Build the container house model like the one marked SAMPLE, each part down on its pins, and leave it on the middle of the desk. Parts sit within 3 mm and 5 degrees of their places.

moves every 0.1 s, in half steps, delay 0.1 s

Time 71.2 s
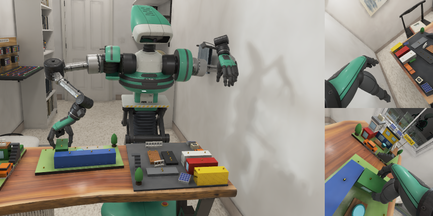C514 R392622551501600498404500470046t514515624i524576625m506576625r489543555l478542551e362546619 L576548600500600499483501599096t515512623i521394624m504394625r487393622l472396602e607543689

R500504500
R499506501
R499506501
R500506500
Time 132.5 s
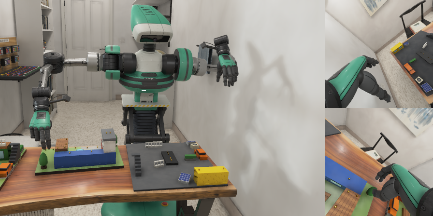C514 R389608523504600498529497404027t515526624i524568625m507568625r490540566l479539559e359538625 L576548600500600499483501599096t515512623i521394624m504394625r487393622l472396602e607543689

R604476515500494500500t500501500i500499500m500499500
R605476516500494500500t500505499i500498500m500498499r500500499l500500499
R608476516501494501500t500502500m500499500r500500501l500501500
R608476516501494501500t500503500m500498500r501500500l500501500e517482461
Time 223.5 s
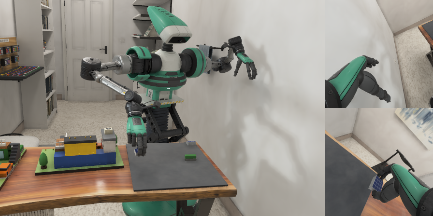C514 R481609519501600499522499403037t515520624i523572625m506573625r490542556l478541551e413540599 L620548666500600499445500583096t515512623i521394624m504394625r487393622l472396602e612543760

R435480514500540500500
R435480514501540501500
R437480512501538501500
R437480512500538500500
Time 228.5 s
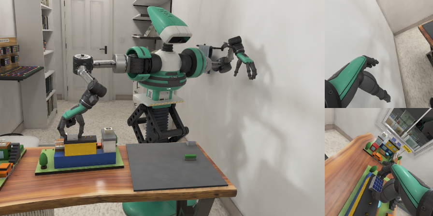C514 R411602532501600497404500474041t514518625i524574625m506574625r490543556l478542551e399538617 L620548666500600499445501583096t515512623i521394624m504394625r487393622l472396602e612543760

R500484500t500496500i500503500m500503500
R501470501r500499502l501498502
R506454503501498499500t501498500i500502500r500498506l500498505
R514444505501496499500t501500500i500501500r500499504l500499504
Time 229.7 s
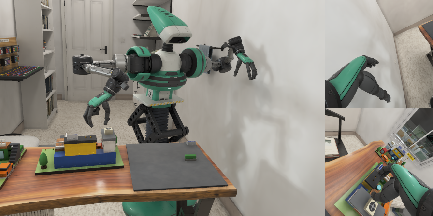C514 R439591543502600498415500448047t515516625i524578625m506578625r490540566l479539559e398538618 L620548666500600499445500583096t515512623i521394624m504394625r487393622l472396602e612543760

R602524543501468499500
R599526543501470499500
R596528546503470500500
R598526548501470499500
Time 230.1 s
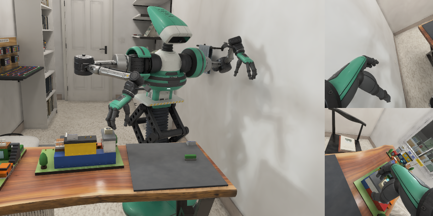C514 R460595552502600498429500430047t515516625i524578625m506578625r490540566l479539559e402538612 L620548666500600499445501583096t515512623i521394624m504394625r487393622l472396602e612543760

R597526549501470499500
R597526552501470499500
R595528553500470500500e551508449
R594528555500470500500e560506447
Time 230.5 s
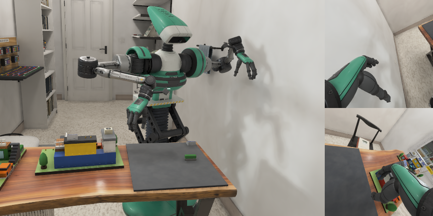C514 R480601562502600500445501416047t515516625i524578625m506578625r490540566l479539559e410540602 L620548666500600499445501583096t515512623i521394624m504394625r487393622l472396602e612543760

R593526556501470499500e563506450
R590526559501470499500
R590526562501468499500
R591526563501468499500
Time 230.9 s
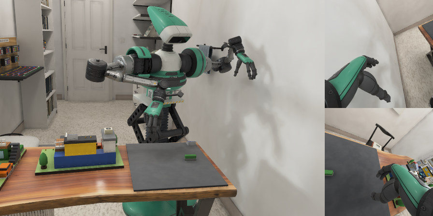C514 R500607574502600500465501406047t515516625i524578625m506578625r490540566l479539559e424541591 L620548666500600499445501583096t515512623i521394624m504394625r487393622l472396602e612543760

R590524565501470499500e589518463
R587524565500470500500e595518468
R586526566500470500500e594520476
R586528566501470499500e596524485
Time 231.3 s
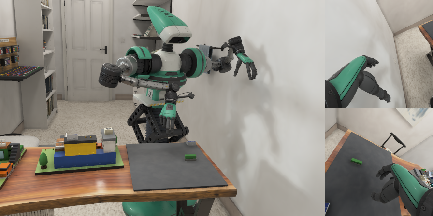C514 R518612588502600501487502401047t515516625i524578625m506578625r490540566l479539559e443546583 L620548666500600499445501583096t515512623i521394624m504394625r487393622l472396602e612543760

R583528566501472499500e595524492
R577526564501472499500e588524500
R568524556501476499500e577524506
R557526548501480499500e564520508
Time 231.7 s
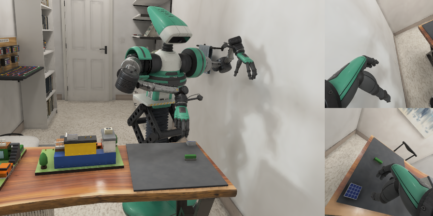C514 R536618602502600502507502400047t515516625i524578625m506578625r490540566l479539559e463551581 L620548666500600499445501583096t515512623i521394624m504394625r487393622l472396602e612543760

R539532534500484500500
R525534520499490499500
R512530511
R506522505501498499500
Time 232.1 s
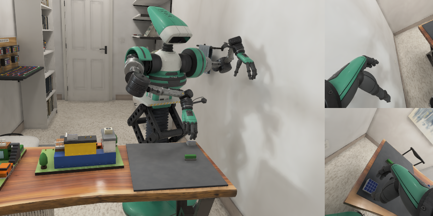C514 R545624609501600502519502402047t515516625i524578625m506578625r490540566l479539559e473555583 L620548666500600499445500583096t515512623i521394624m504394625r487393622l472396602e612543760

hold
hold
R499500499
hold
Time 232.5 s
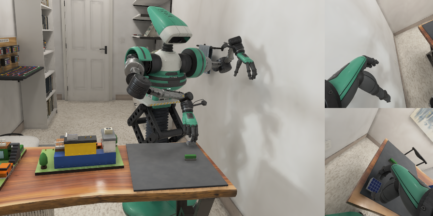C514 R546627610502600503520502402047t515516625i524578625m506578625r490540566l479539559e474557583 L620548666500600499445501583096t515512623i521394624m504394625r487393622l472396602e612543760

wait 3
R497508500497500500500
R496520502494500500500
R496526502
R500524500
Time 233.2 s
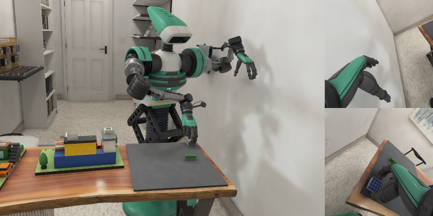C514 R545630610502600500520500402047t515516625i524578625m506578625r490540566l479539559e474558584 L620548666500600499445501583096t515512623i521394624m504394625r487393622l472396602e612543760

R500520500
R500514500
hold
hold
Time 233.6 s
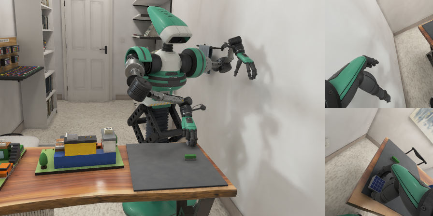C514 R545634610502600500520500402047t515516625i524578625m506578625r490540566l479539559e475560585 L620548666500600499445501583096t515512623i521394624m504394625r487393622l472396602e612543760

Rt500503500i500497500m500498500
Rt500505500i500495500m500495500
Rt500505500
Rt500505500i500495500m500495500
Rt500505500i500495500m500495500
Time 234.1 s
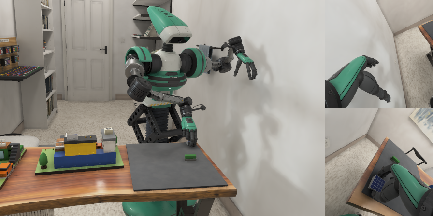C514 R545634610502600500520500402040t515519625i524574625m506574625r490540566l479539559e475560585 L620548666500600499445501583096t515512623i521394624m504394625r487393622l472396602e612543760

Rt500500499i500498500m500498500
Rt500506499
Rt501512498i499496499m500497499r500500497l500501498
R500498500t501516497i499494499m500495498l501500497
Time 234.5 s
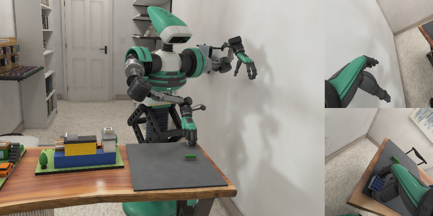C514 R545634610502600500520500402038t515519624i524572626m506572625r490540566l479539559e475560585 L620548666500600499445501583096t515512623i521394624m504394625r487393622l472396602e612543760

R499486499m500494498r500500497e500486497
R494470495t501515497i499491499m500492498r500500497l501500498e493478493
R484458479i499491498r500500497l500500498e474470487
R472454463l500500498
